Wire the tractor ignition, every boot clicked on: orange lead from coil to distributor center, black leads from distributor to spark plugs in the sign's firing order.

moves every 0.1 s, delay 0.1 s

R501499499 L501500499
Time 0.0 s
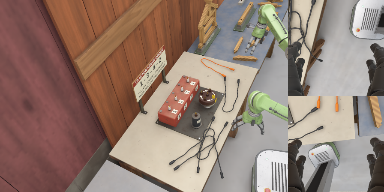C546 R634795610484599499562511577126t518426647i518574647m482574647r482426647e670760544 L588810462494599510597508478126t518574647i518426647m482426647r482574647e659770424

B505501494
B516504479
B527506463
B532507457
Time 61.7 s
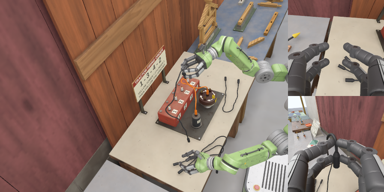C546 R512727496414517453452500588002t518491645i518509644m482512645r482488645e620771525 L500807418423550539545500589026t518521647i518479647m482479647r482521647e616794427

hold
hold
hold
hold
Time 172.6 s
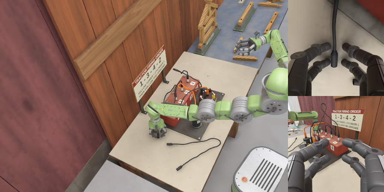C546 R609794606405505469469500595023t519480647i518520646m482519647r482480647e671797549 L464853497500600500600500501021t518519647i518482647m482481647r482519647e536778473

L500502509t500499500m500500501
L500502507m500501500
Li500501500r500500501
hold
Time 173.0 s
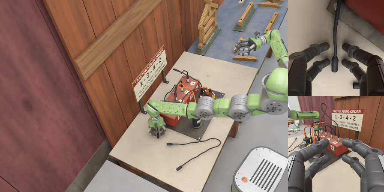C546 R609794606405505469469500595023t519480647i518520646m482519647r482480647e671797549 L464853500500600499600500500023t518518647i518480647m482481647r482520647e535775475

Lt500499500i500501500m500501500r500499500
Lt500495500i500505500m500505500r500494500
Lt500495500i500505500
Lt500495500i500505500m500506500
L501503500t500495500i500505500m500506500r500494500
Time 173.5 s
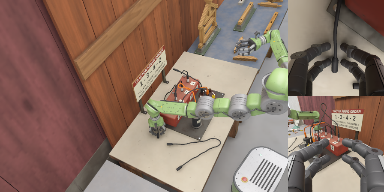C546 R609794606405505469469500595023t519480647i518520646m482519647r482480647e671797549 L464853500500600500600500500015t518514647i518484647m482484647r482517647e535775475

Lt500495500i500505500m500506500r500494500
Lt500495500i500505500m500501500r500499500
Lt500495500i500505500
Lt500494500i500506500
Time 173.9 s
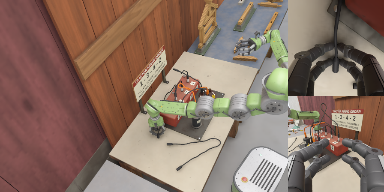C546 R609794606405505469469500595023t519480647i518520646m482519647r482480647e671797549 L463853501500600500600500500005t518509647i518488647m482486648r482514647e535774475

Lt500493499i500507499
Lt500492499i500508499
Lt500494497i500507497m500506498r500495498
Lt500489495i500514494m500512496r500488496
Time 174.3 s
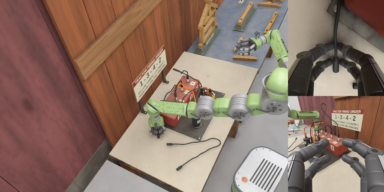C546 R609794606405505469469500595023t519480647i518520646m482519647r482480647e671797549 L464853501500600500600500500003t518508649i518489648m482486647r482515647e535774475

Lt500485492i500520490m500518492r500482492
Lt500483492i500522490m500519492r500481492
hold
hold
L502491498500500501500t500481491i500526487m500522489r500478490
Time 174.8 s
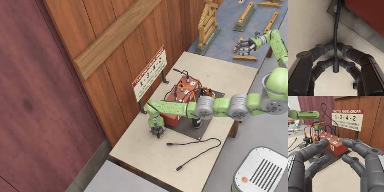C546 R609794607405505469469500595023t519480647i518520646m482519647r482480647e671797549 L464853501500600500600500500003t518508648i518489648m482488647r482513646e535774475

L502477497501501502500t500472484i500537477m500534480r500467481
L501462496503502505500t500468479i500543470m500540473r500461474e516515492
L504453494504503508500r500461474
L506449492506504510500t500468479
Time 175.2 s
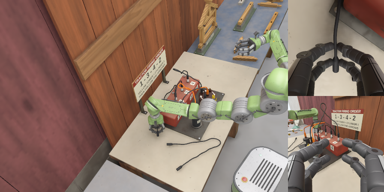C546 R608795607405506469469500595023t519480647i518520646m482519647r482480647e671797549 L463844500496600503600504499003t518508648i518489648m482488647r482512646e539779473

L506447492507505511500
L506447492508506513500
L506448492509506514500
L507452492510506514500
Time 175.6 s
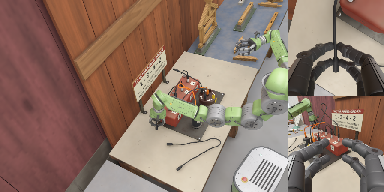C546 R609794606405505469469500595023t519480647i518520646m482519647r482480647e671797549 L465821497479597514597522493002t518507648i518489648m482488647r482511646e549784467

L507456493511507514500
L508458493511507514500
L508459493511506514500
L509460494511506514500
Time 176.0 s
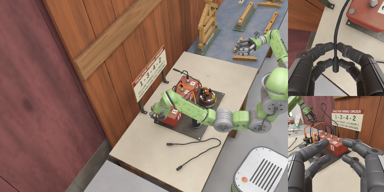C546 R609794606405505469469500595023t519480647i518520646m482519647r482480647e671797549 L468801494462586532589544490002t518507648i518489648m482488647r482511646e556787460

L509461495511506513500
Re500499501 L508462496512506513500e506508488
L507463497513505513500
L506466498513505513500
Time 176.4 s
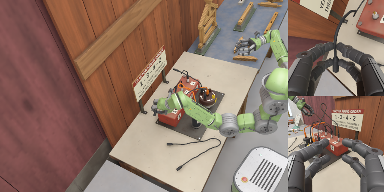C546 R609794607405505469469500595023t519480647i518520646m482519647r482480647e671796549 L471784493449570550578563492002t518507648i518489648m482488647r482511646e561790455

L506467499513505513500
L506470501513504512500
L505472502514504512500i500544469
L505474503515504513500
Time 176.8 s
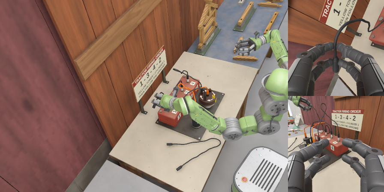C546 R609794606405505469469500595023t519480647i518520646m482519647r482480647e671796549 L473769493442548566564577501002t518507648i518489648m482488647r482511646e563793450

L506475505515503513500
L508477506515503512500
L510479507515502511500
L514482508516502511500
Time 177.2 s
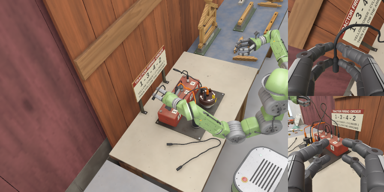C546 R609794606405505469469500595023t519480647i518520646m482519647r482480647e671796549 L475757495439521577550585517002t518507648i518489648m482488647r482511646e568799449

L517484510516502511500
L521486512516501510500
L524488513517501510500
L528491515517500509500
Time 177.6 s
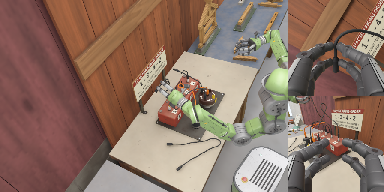C546 R609794606405506469469500595023t519480647i518520646m482519647r482480647e671796549 L482749500440493579538585537003t518507648i518489648m482488647r482511646e577806450

L532495517518500508500
L536499521518499506500
L539502525518499505500
L540507529518498503500
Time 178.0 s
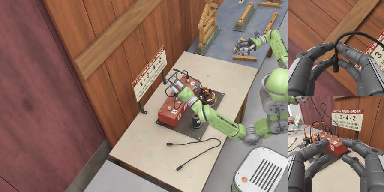C546 R609794606405505469469500595023t519480647i518520646m482519647r482480647e671796549 L496746507441466573529576558002t518507648i518489648m482488647r482511646e594814452

L539511531518497500500
L539515532516497496500
L538519532514497493500
L537521530512496492500
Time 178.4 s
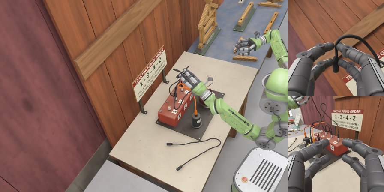C546 R609794607405505469469500595023t519480647i518520646m482519647r482480647e671796549 L514751520437450560526559577002t518507648i518489648m482488647r482511646e611818446

L537523528511496490500e501491480
L537526525510497488500e492497488
L536530524508497487500e488501495
L535533521507497486500
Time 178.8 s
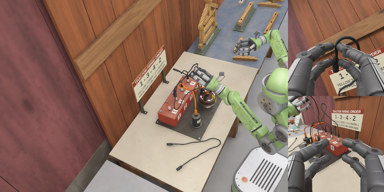C546 R609794607405505469469500595023t519480647i518520646m482519647r482480647e671796549 L531762532426453547529541586002t518507648i518489648m482488647r482511646e613814438

L534535519506497485500
L533535517506496484500
L533536516505496483500
L532536514505497483500
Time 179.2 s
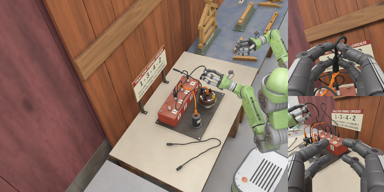C546 R609794607405505469469500595023t519480647i518520646m482519647r482480647e671796549 L546778541414467539532527591002t518507648i518489648m482488647r482511646e607815441

L531536512505497482500
L529534510504496481500
L526532510503496481500
L520530511503496482500
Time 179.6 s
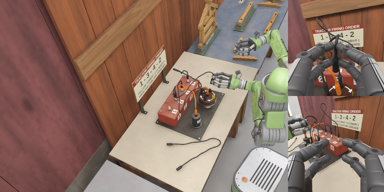C546 R609794607405505469469500595023t519480647i518520646m482519647r482480647e671796549 L560794546406489533532513594002t518507648i518489648m482488647r482511646e606816450

L513528512503497484500
L495521512502498489500
L479512512501499494500
L475505509
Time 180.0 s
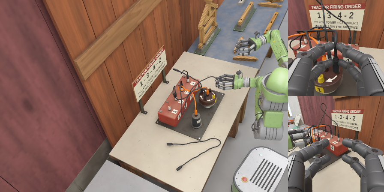C546 R609795607405505469469500595023t519480647i518520646m482519647r482480647e671796549 L564807551405509529529503596002t518507648i518489648m482488647r482511646e608815459

L480502506
L489500502
hold
hold
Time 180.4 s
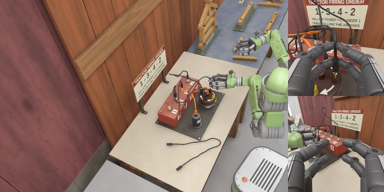C546 R609794607405505469469500595023t519480647i518520646m482519647r482480647e671796549 L556809555405511528529502596002t518507648i518489648m482488647r482511646e608815462

hold
Li500544469
hold
L499499498
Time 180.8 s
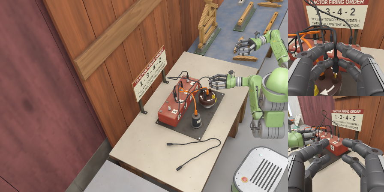C546 R609794607405505469469500595023t519480647i518520646m482519647r482480647e671796549 L556809555405511529529503596003t518507648i518489648m482488647r482511646e608815462

L498499498
hold
hold
hold
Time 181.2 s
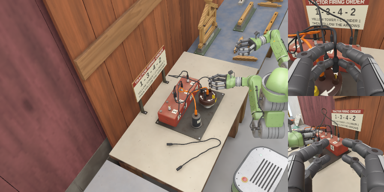C546 R609794607405505469469500595023t519480647i518520646m482519647r482480647e671796549 L555809555405511529529503596003t518507648i518489648m482488647r482511646e607815462

hold
hold
hold
hold
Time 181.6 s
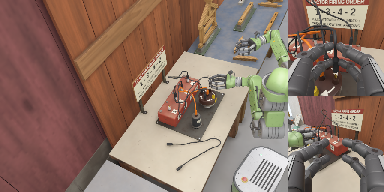C546 R609794607405505469469500595023t519480647i518520646m482519647r482480647e671796549 L555809555405511529529503596003t518507648i518489648m482488647r482511646e607815462

hold
hold
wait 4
L501502498501500502500
L502505498502500505500
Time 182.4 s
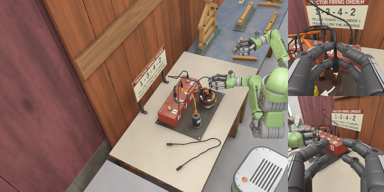C546 R609794607405505469469500595023t519480647i518520646m482519647r482480647e671796549 L555809555405511529529502596003t518507648i518489648m482488647r482511646e607815462

L503506498502500507500
L503506498502500507500
L501506498
L500507498
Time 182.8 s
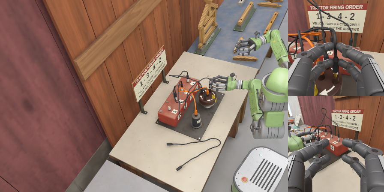C546 R609794607405505469469500595023t519480647i518520646m482519647r482480647e671796549 L556811555404501529529502596003t518507647i518489648m482488647r482511646e607817460

L500507499
L500507499
L500508499
L500510499
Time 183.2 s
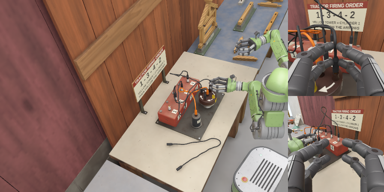C546 R609794607405505469469500595023t519480647i518520646m482519647r482480647e671796549 L556815555404501529529502596003t518507647i518489648m482488647r482511646e607817460

L500510499
L500511499
hold
Lm500540473
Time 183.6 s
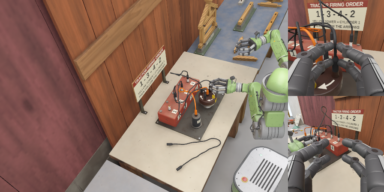C546 R609794606405505469469500595023t519480647i518520646m482519647r482480647e671796549 L556817555404500529529501596003t518507647i518489648m482488647r482511646e607817460

L499505499
L499502499
hold
L499502499
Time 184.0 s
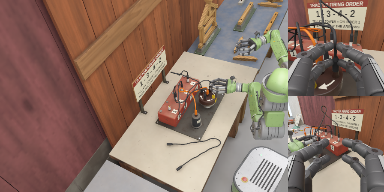C546 R609794607405505469469500595023t519480647i518520646m482519647r482480647e671796549 L556817555404501529529502596003t518507647i518489648m482488647r482511646e607817460

hold
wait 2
L500500499
L500499499
L500499499
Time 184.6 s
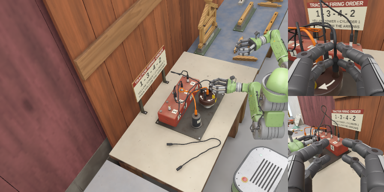C546 R609794607405505469469500595023t519480647i518520646m482519647r482480647e671796549 L556816555404501529529502596003t518507647i518489648m482488647r482511646e607817460

hold
hold
L500498499
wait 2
L500500499t500472483i500540473m500536477r500465478
L500502499t500487492i500523487m500521489r500481490
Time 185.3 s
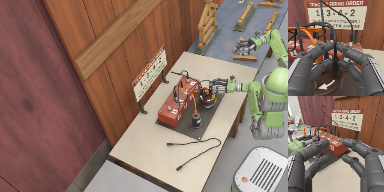C546 R609794607405505469469500595023t519480647i518520646m482519647r482480647e671796549 L556816555404502529529502596003t518507647i518489648m482488647r482511646e607817460

Lt500505498i500501497m500500498r500501499
L500502498t500512499i500492499m500493500r500509501
Lt500513500i500490499m500492500r500509501
L501501499i500490500m500492501r500509501
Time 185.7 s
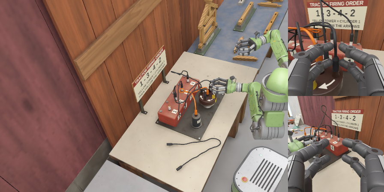C546 R609794607405505469469500595023t519480647i518520646m482519647r482480647e671796549 L556817554404501529529502596013t518515646i518486646m482485646r482515646e607817460

L502498499t500503500i500496500m500497500r500503500
L504496497t500499500
L508495496i500501500m500501500
L513495495t500501500i500499500m500499500r500501500
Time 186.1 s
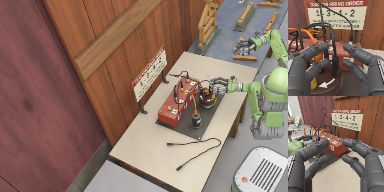C546 R609794607405505469469500595023t519480647i518520646m482519647r482480647e671796549 L558816554404501529529502596025t518520646i518479646m482480646r482521647e608817460

L522495493i500499500r500501500
L529497490
L528498485503498500500
L522499480508496500500
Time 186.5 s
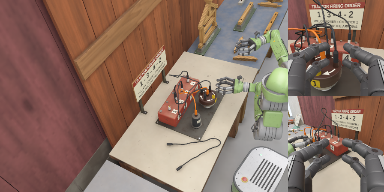C546 R609794607405505469469500595023t519480647i518520646m482519647r482480647e671796549 L568815551404501529529502596027t518521646i518479646m482479647r482521647e608817458

L510502475512494499500
L499503472515492498500
L493503470517491498500
L491504468518491498500
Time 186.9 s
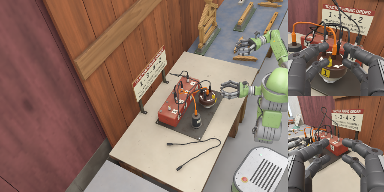C546 R609794607405505469469500595023t519480647i518520646m482519647r482480647e671796549 L571815540402499520520482596027t518521646i518479646m482479647r482522647e608817455

L489504467518491498500
L487504466517491497500
L485504466517491497500
L484505466517490497500
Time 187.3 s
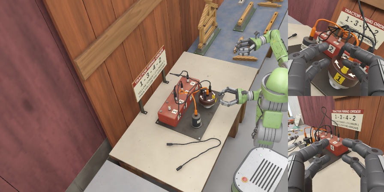C546 R609794607405505469469500595023t519480647i518520646m482519647r482480647e671796549 L565817525400501507506457590027t518521646i518479646m482479647r482522647e606818448

L483505467517490497500
R499499498 L482504468516490497500
R491501492500501500500 L481504469516490497500
R481503486500502500500 L481504470517491497500
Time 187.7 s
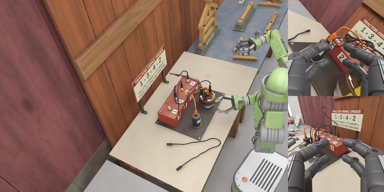C546 R608794606405505469469500595023t519480647i518520646m482519647r482480647e671796549 L557820511400507494491436576027t518521646i518479646m482479647r482522647e604818440

R472505480500503501500 L480505471517491496500
R466506477500504501500 L480504472516490496500
R462507475500505501500 L480504473516490496500
R460507475500505502500 L479504476516491496500
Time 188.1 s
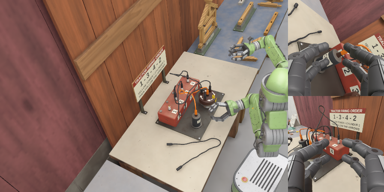C546 R595797598404505474474500597023t519480647i518520646m482519647r482480647e669799541 L547822499403516482477420556027t518521646i518479646m482479647r482522647e605817434

R458508475499505502500 L479504477516490496500
R458509475499505501500 L480504478515490495500
R458509476500505501500 L479504480515491495500
R457509477500504501500 L479503481516490496500
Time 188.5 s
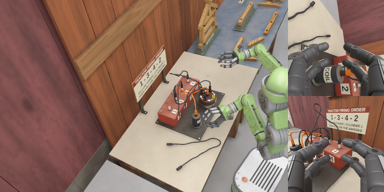C546 R575801589402503481481500598023t519480647i518520646m482519647r482480647e669802531 L537824489408529474463412531027t518521646i518479646m482479647r482522647e609817431

R457510478 L479503483516490495500
R457509479 L479503485515490495500
R456510480500501500500 L479503486515490495500
R456510481 L479503486515490494500
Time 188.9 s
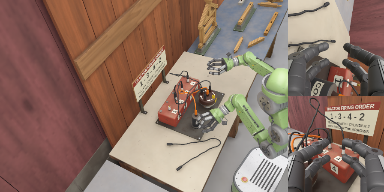C546 R556805580401502483483500599023t519480647i518520646m482519647r482480647e667804530 L528827482416543468453412503027t518521646i518479646m482479647r482522647e613817434

R456509479 L479503487514490494500
R457508478 L479503488514490494500
R458507479 L479503490514489493500
R460505480 L480503491514489493500
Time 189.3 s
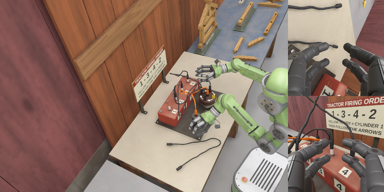C546 R536809572401502484484500599023t519480647i518520646m482519647r482480647e659805534 L518829477426559467446419476027t518521646i518479646m482479647r482522647e613818442

R464504483 L481503492514489493500
R470503487 L481503492513489492500
R477502491 L481503494513489492500
R483501493 L482502495513488493500
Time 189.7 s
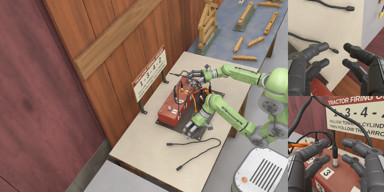C546 R520811566401502484484499599023t519480647i518520646m482519647r482480647e650804537 L509831474440574469443434452027t518521646i518479646m482479647r482522647e604818451

R491500496 L483503496512488492500
L483503497512488492500
L483502498512488492500
L484502498511487492500
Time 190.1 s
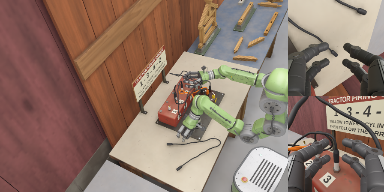C546 R517812565401502484484500599023t519480647i518520646m482519647r482480647e646804537 L501833473456586474447452430027t518521646i518479646m482479647r482522647e592815457

L485503499511487491500
L486503500511487491500
L487503500510487492500
L488503500510486492500
